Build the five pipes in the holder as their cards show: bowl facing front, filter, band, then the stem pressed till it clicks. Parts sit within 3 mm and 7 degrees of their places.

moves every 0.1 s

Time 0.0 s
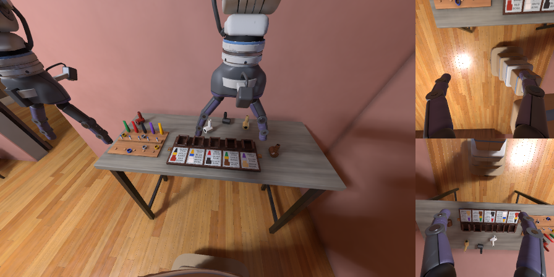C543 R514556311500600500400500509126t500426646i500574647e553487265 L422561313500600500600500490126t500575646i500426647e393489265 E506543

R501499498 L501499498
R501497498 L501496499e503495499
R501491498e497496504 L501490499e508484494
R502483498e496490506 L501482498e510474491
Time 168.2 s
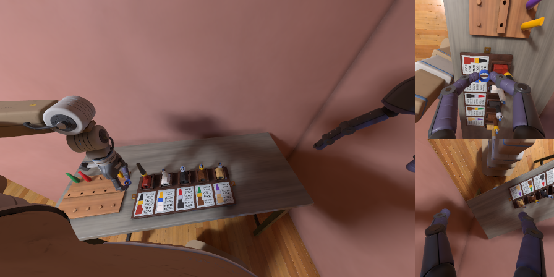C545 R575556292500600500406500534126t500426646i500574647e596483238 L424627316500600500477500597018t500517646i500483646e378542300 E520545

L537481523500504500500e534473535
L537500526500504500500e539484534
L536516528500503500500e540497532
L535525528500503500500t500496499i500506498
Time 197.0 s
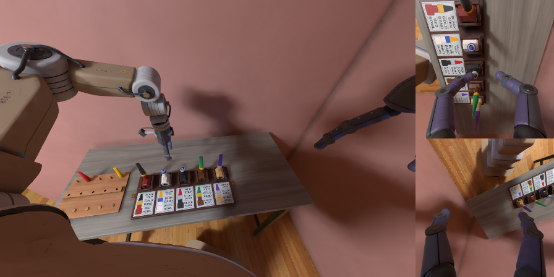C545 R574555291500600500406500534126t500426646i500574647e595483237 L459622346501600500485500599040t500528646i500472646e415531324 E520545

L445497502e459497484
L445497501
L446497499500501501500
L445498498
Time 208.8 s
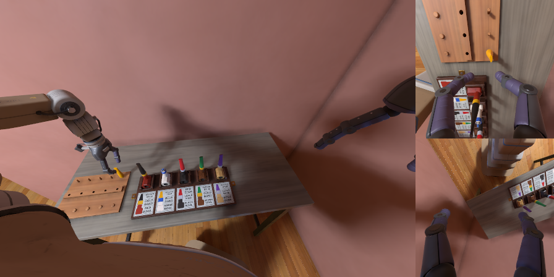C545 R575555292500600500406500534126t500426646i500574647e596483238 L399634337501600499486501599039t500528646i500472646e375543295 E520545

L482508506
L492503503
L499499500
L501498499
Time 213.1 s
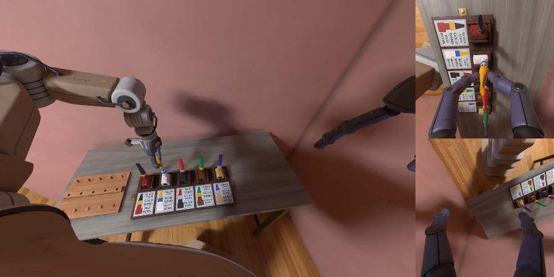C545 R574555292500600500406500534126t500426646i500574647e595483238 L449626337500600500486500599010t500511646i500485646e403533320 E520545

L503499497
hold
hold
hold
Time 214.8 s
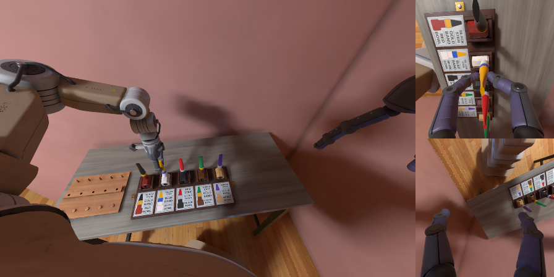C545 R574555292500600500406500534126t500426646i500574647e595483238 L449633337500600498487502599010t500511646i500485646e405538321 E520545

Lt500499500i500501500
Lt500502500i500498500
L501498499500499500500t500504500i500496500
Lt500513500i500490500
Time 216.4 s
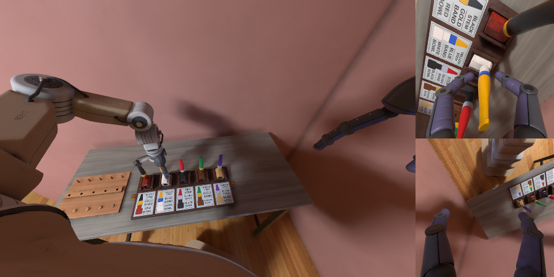C545 R574556292500600500406500534126t500426646i500574647e596483238 L449646336500600499439500580039t500528646i500473646e407546322 E520545

L500512499
L501511499
L500511497
L498511498
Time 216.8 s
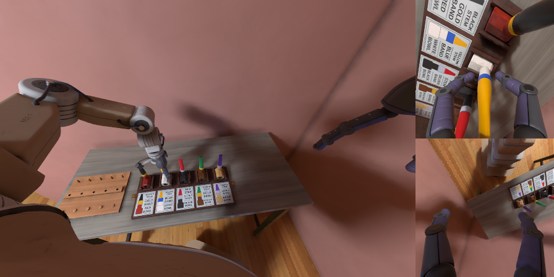C545 R574556292500600500406500534126t500426646i500574647e595483239 L450649337500600500439500579039t500528646i500473646e407548323 E520545

L498511498
hold
hold
L497503497t500506500i500494500
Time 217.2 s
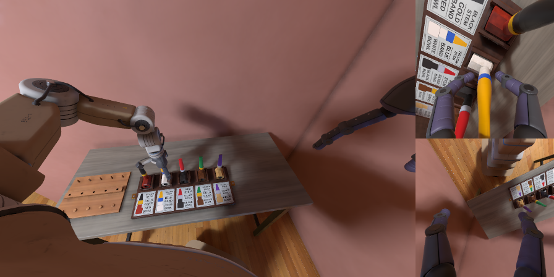C545 R575556292500600500406500534126t500426646i500574647e595484239 L450649338500600500439500579039t500528646i500473646e407548324 E520545

L497493497t500518500i500482500
L499475498
L500456498
L500447497e495470496
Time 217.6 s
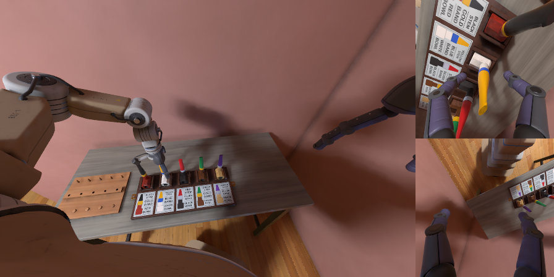C545 R574555292500600500406500534126t500426646i500574647e596483238 L449639336500600500439500579072t500545646i500457647e405542321 E520545

L501444497e496463495
L501445498e500462494
L500445499e500459491
L500447499e502460489
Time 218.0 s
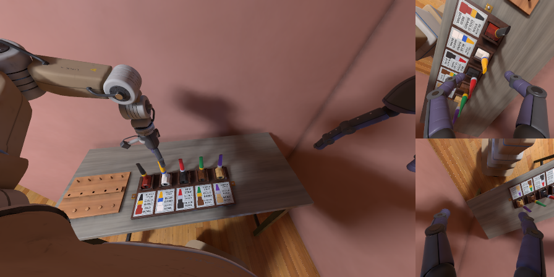C545 R574555292500600500406500534126t500426646i500574647e596483238 L449615336501600500439500579074t500546646i500455646e403526318 E520545

L501450498e503463488
L501462498e504472490
L500475499e505480493
L500487499e505488497
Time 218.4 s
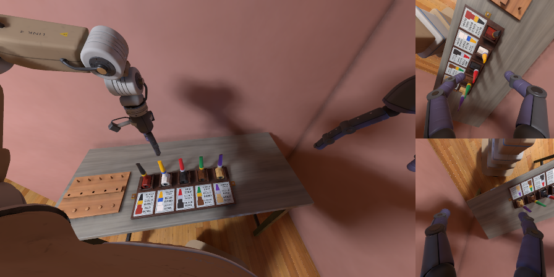C545 R574555292500600500406500534126t500426646i500574647e595483238 L449598336500600500439500579074t500546646i500455646e403513313 E520545

hold
hold
hold
L501498498
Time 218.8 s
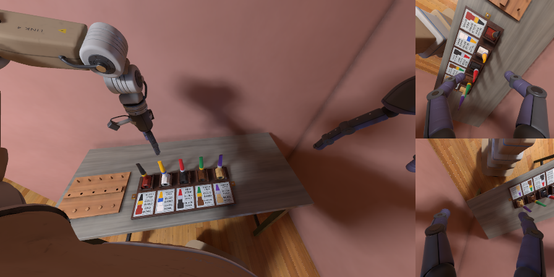C545 R574555292500600500406500534126t500426646i500574647e596483238 L449598336500600500439500579074t500546646i500455646e404512313 E520545

hold
hold
hold
hold
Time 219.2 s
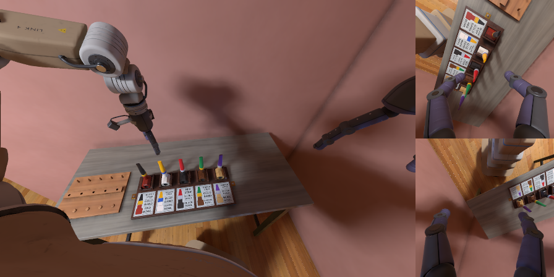C545 R574555292500600500406500534126t500426646i500574647e596483238 L449598336500600500439500579074t500546646i500455646e404512313 E520545

hold
hold
hold
hold
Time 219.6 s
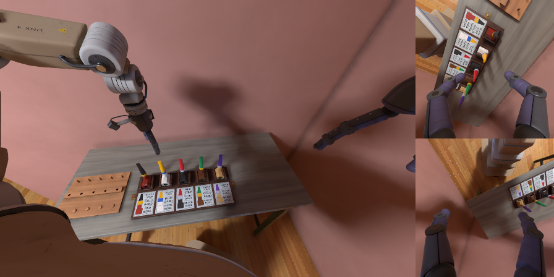C545 R574555292500600500406500534126t500426646i500574647e596483238 L449598336500600500439500579074t500546646i500455646e404512313 E520545

done
